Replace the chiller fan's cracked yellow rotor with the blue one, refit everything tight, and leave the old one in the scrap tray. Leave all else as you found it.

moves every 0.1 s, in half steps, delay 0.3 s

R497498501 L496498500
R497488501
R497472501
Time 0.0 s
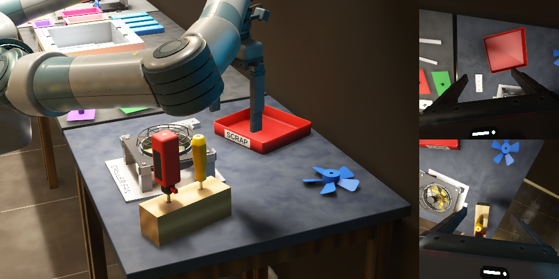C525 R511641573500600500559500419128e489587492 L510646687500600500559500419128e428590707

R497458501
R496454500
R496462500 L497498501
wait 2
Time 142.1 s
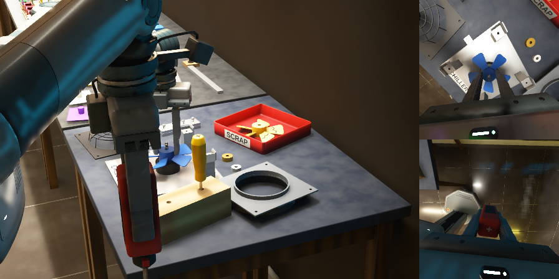C525 R479610422500600500523500403042e439565351 L470683622500600500600500491039e399612668

hold
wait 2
L498482499
L497464501
L497440501
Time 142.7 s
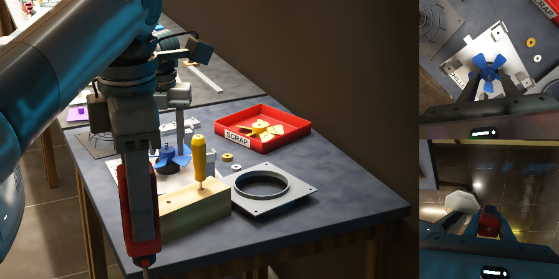C525 R479610423500600500523500403042e439565351 L470683622500600500600500491057e399612668

L504430498500500500468
L535434481
Re503498502 L570452465500498500500e596490492
L600476451500496500500
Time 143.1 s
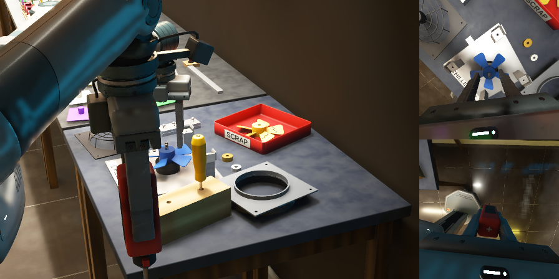C525 R479610423500600500523500403042e439565351 L470677622500600500600500491057e399612668

L614494443500494500500
L618508440
L618516440501496498500
L617520442501496498500
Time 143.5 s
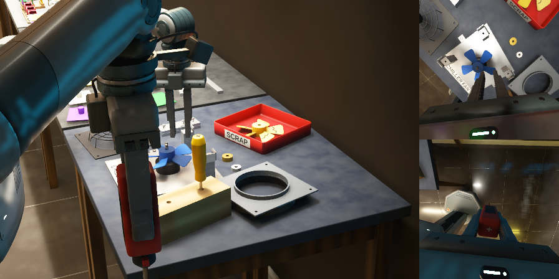C525 R479610423500600500523500403042e439565351 L482670616500600500600500493025e411611667

L617524442501494498500
L617524442499494497500
L615526441e611508441
L617526442499496497500
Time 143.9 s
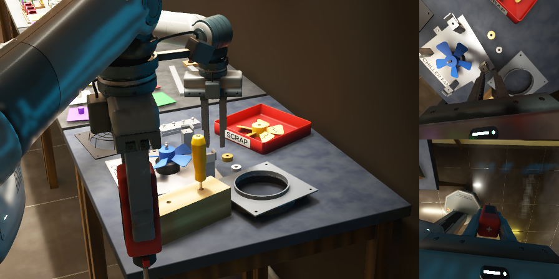C525 R479610422501600500523500403042e439565351 L502672606499600500600501496025e434611661

L614528443501496498500
L607526448501496498500
L593524454501496498500
L575518466
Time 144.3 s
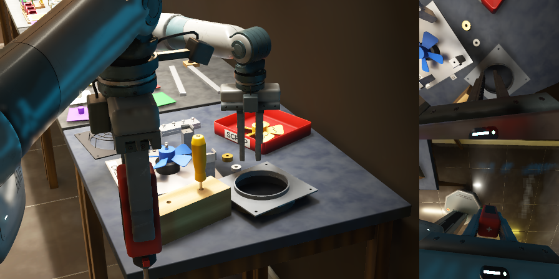C525 R479610422500600500523500403042e439565351 L522677597499600500600501499025e454613651

L553514474499498497500
L530508485
hold
hold
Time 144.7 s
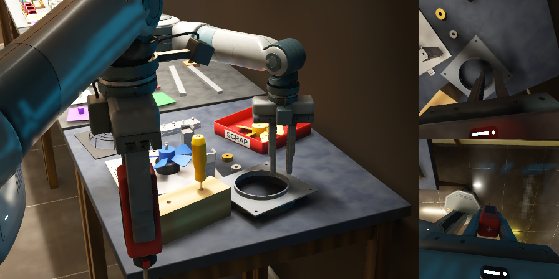C525 R479610422500600500523500403042e439565351 L538681589499600500600501501025e468615639

L499498502
L499498502
hold
L499506502501498498500
L497520501
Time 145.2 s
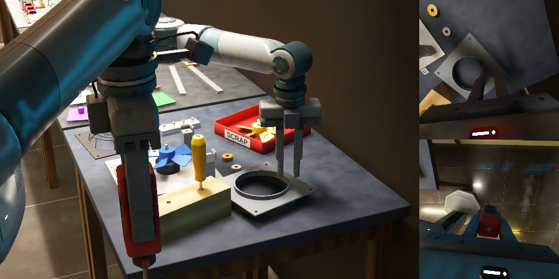C525 R479610422500600500523500403042e439565351 L541682587500600500600500501025e471616637

L497532501
L497532501500498500500
L497522501
L497512501
hold
